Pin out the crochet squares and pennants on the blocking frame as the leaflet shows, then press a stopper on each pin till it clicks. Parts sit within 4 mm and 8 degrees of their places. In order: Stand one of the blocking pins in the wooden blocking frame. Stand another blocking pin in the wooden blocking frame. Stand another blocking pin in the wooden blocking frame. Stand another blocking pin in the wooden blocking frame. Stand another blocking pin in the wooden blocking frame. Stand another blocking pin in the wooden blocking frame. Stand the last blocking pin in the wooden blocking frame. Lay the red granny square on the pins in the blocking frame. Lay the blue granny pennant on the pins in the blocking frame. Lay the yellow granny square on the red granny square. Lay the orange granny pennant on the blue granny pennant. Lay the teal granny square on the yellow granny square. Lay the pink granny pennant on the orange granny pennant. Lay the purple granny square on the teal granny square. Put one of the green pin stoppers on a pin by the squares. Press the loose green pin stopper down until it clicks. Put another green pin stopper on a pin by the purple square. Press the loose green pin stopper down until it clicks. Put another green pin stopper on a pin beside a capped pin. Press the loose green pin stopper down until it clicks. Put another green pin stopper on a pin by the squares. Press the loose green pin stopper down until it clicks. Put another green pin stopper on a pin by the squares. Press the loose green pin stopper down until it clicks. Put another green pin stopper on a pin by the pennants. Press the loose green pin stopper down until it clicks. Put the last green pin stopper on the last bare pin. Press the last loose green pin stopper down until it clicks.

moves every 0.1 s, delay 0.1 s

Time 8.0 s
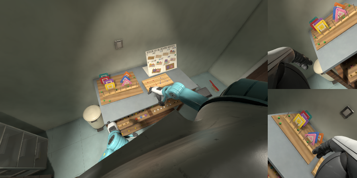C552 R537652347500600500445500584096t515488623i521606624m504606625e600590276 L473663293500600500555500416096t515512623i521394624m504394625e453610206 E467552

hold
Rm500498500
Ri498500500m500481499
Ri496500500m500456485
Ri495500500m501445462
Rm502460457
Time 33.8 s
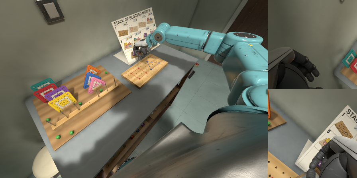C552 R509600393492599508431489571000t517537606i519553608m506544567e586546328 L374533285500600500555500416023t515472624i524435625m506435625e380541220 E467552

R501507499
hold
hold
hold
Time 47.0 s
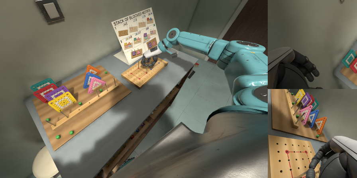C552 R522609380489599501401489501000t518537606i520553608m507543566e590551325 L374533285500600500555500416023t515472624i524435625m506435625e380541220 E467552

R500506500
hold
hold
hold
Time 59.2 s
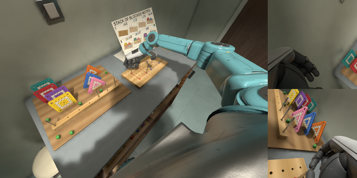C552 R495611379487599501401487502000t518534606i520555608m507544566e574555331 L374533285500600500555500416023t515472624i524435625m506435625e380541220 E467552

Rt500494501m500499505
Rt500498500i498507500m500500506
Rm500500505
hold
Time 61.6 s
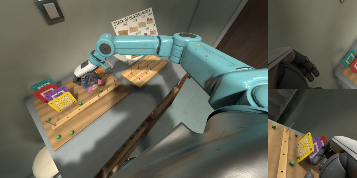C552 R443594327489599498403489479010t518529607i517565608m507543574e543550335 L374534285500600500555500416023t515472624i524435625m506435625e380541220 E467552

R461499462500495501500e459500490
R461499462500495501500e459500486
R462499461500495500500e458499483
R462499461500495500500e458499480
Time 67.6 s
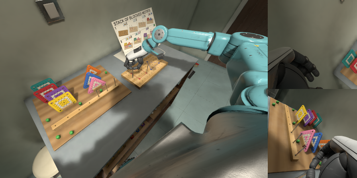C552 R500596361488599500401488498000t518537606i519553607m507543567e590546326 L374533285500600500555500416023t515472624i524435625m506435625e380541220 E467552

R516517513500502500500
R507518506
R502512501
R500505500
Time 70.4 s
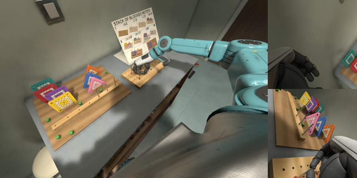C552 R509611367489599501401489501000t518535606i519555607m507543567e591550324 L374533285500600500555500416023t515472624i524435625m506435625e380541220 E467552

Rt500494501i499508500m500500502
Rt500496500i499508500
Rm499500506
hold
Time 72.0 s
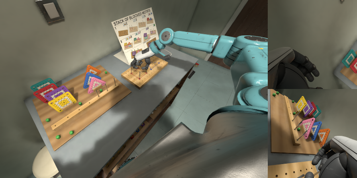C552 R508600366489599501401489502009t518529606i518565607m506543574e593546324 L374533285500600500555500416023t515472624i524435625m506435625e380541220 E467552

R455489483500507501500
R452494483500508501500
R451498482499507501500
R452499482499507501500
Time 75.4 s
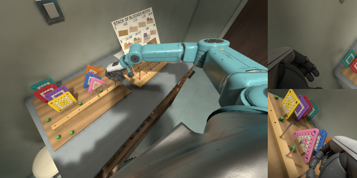C552 R471610353489599502403489522000t518537606i520553608m506543568e570553333 L374533285500600500555500416023t515472624i524435625m506435625e380541220 E467552

R500482500
R501473500
R503467502
R515471511500503500500
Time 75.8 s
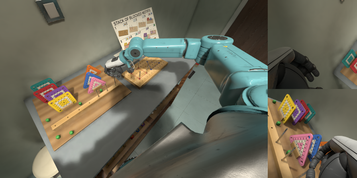C552 R472602353489599503403489522000t518537606i520553608m506543567e571551333 L374533285500600500555500416023t515472624i524435625m506435625e380541220 E467552

R529479521500506500500
R538490527500508500500e530489491
R541497530500509501500e528491490
R543501531500510500500
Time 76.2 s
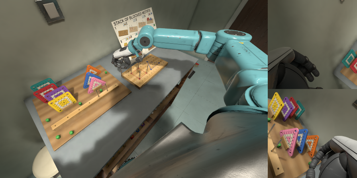C552 R484594362489599504405488530000t518537606i520553608m506543567e579546331 L374533285500600500555500416023t515472624i524435625m506435625e380541220 E467552

R543502531500510500500
R543502531500509500500
R543502531500509499500
R543502531500510499500
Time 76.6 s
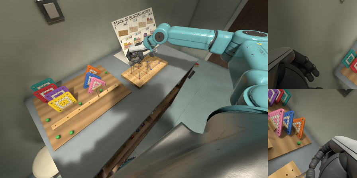C552 R503595375489599505411488543000t518537606i520553608m506543567e590544326 L374533285500600500555500416023t515472624i524435625m506435625e380541220 E467552

R543501531500510500500
R543502531500510500500
R543501531500509500500
R543501531500509500500
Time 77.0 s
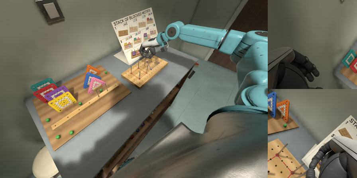C552 R521596388490599506418488556000t518537606i520553608m506543567e595543323 L374533285500600500555500416023t515472624i524435625m506435625e380541220 E467552

R543502531500510500500
R543502531501510500500e502497499
R541503529501509499500
R534507525501507499500
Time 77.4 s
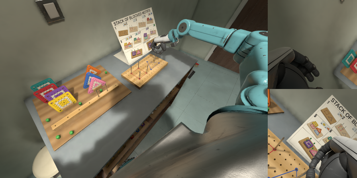C552 R539596401491599508426488566000t518537606i520553608m506543567e597543321 L374533285500600500555500416023t515472624i524435625m506435625e380541220 E467552

R524514518500506500500
R514518510
R506517504
R502511501
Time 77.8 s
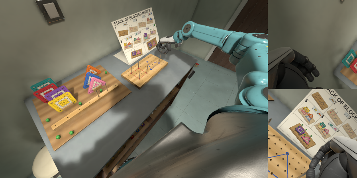C552 R548602408491599508431488571000t518537606i520553608m506543567e595545322 L374533285500600500555500416023t515472624i524435625m506435625e380541220 E467552

hold
hold
R499500500
hold
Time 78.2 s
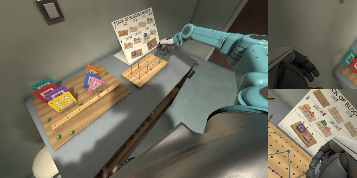C552 R548604408492599509431488571000t518537606i520553608m506543567e595546323 L374533285500600500555500416023t515472624i524435625m506435625e380541220 E467552

hold
R500501500
R500503500
R500505500
R500506500501500500500
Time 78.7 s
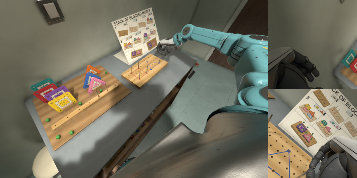C552 R548605408492599509431488571000t518537606i520553608m506543567e595546323 L374533285500600500555500416023t515472624i524435625m506435625e380541220 E467552

R499506500
R500506500
R500506500
R500506500
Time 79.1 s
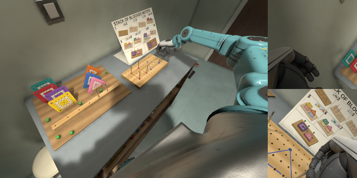C552 R548607408492599509431487571000t518537606i520553608m506543567e594547323 L374533285500600500555500416023t515472624i524435625m506435625e380541220 E467552

R500506500
R500506500
R500506500
R500505500
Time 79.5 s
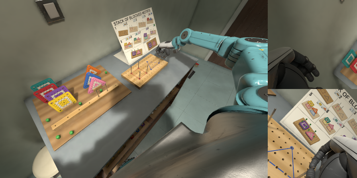C552 R548610408492599509431487571000t518537606i520553608m506543567e594548323 L374533285500600500555500416023t515472624i524435625m506435625e380541220 E467552

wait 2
Ri500498499m500501499
Rt500501500i500499500m500501500
Rt500499500i500501500m500499500
Rm500499501
Rt500498500i500502500
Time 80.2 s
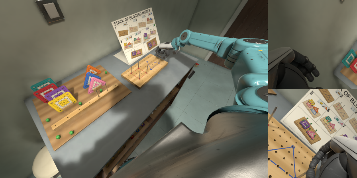C552 R548611408492599509431487571000t518536606i519554608m506543567e593548323 L374533285500600500555500416023t515472624i524435625m506435625e380541220 E467552

Rt500497500i500503500
Rt500494500i499506500
Rt500493500i499509500m500500504
Rt500496500i499507500m500500505
Ri499504500m500500505
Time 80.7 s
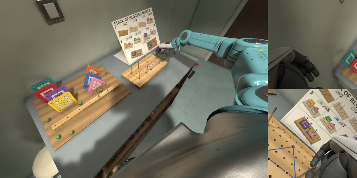C552 R548611408492599509431487571006t518531606i519561608m506543568e593549323 L374533285500600500555500416023t515472624i524435625m506435625e380541220 E467552

hold
Rm500501502
hold
hold
R500490500
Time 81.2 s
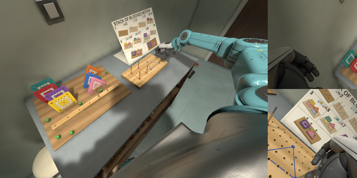C552 R548611408492599509431487571010t518529606i518565608m506544574e593549323 L374533285500600500555500416023t515472624i524435625m506435625e380541220 E467552

R500479500
R498466499
R492462494500499500500
R477471483499496500500
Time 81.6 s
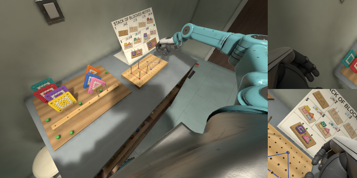C552 R547601408492599510431487571010t518529606i518565608m506544574e595546322 L374533285500600500555500416023t515472624i524435625m506435625e380541220 E467552

R463486472499492500500
R456495467500491500500e503493499
R454499466500491500500
R454499465499491500500
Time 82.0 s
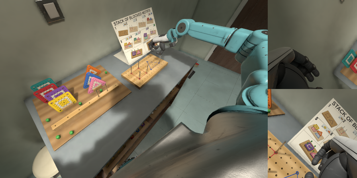C552 R532595396491599509424488564010t518529606i518565608m506544574e598542321 L374533285500600500555500416023t515472624i524435625m506435625e380541220 E467552

R454500465499491500500
R454499466500491500500
R454499466500491500500
R453499465499491500500
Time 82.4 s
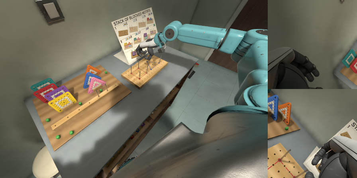C552 R512594382491599507416488553010t518529606i518565608m506544574e595542323 L374533285500600500555500416023t515472624i524435625m506435625e380541220 E467552

R454499465499491500500
R454499466500491500500e479503512
R454499466500491501500e475501513
R454499465499491500500e472504513
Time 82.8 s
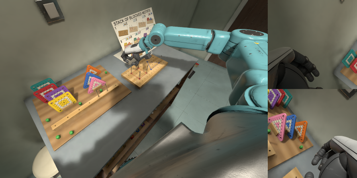C552 R493594367490599506410489542010t518529606i518565608m506544574e588544327 L374533285500600500555500416023t515472624i524435625m506435625e380541220 E467552

R454499465499491500500e469506512
R454500466500491500500e467506511
R455500466500491500500e465505510
R459505469500492500500e465507508
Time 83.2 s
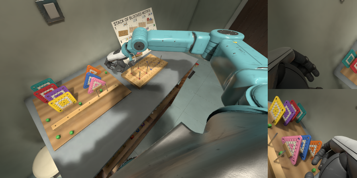C552 R473594352490599504405489530010t518529606i518565608m506544574e575546333 L374534285500600500555500416023t515472624i524435625m506435625e380541220 E467552

R465510474500493500500e469508505
R478516483500495500500
R490518492
R498513498
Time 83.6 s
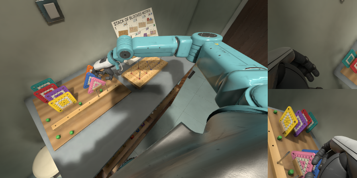C552 R461599343490599503403490521010t518529606i518565608m506544574e562549335 L374534285500600500555500416023t515472624i524435625m506435625e380541220 E467552

R500505500
hold
hold
R500510500499500501500
